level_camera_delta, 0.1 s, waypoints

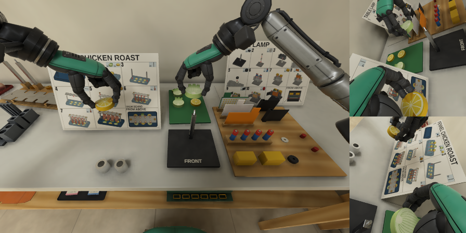R 59 224 343, 0 100 -1, -96 1 29, 50, tips 16 13 124, 23 77 125, 7 79 126, -10 43 56, -22 42 51. L -201 219 285, 1 100 1, -87 1 -50, 43, tips 15 -16 125, 24 -74 125, 6 -74 126, -10 -41 64, -21 -40 58. Base. Head 0 34. Camera 426, 0 71 71, 100 0 0

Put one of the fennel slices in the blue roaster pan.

R500500500500500500485t500511499i499496500m500494499r500499500l501499500 L499500500501499499496t500497500i500502499m500502499r500500500l499500498 B500506500 E499500
